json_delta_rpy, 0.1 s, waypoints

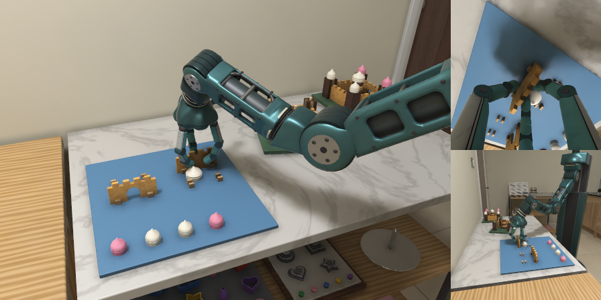R 640 -124 43, 1 1 -100, -71 70 0, 29, tips 0 -23 152, 20 11 153, -20 11 152. Base. Camera 283 528 514, 34 -78 -52, -92 -40 0

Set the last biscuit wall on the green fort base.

{"arm": {"position": {"x": -0.1, "y": 0.0, "z": 0.1}, "rotation": {"roll": -0.4, "pitch": 0.4, "yaw": -0.4}, "grip": 0.12, "thumb": {"thumb_x": 0.0, "thumb_y": 5.0, "thumb_z": 0.0}, "index": {"index_x": -5.0, "index_y": -3.0, "index_z": 0.0}, "middle": {"middle_x": 4.0, "middle_y": -2.0, "middle_z": 0.0}}}
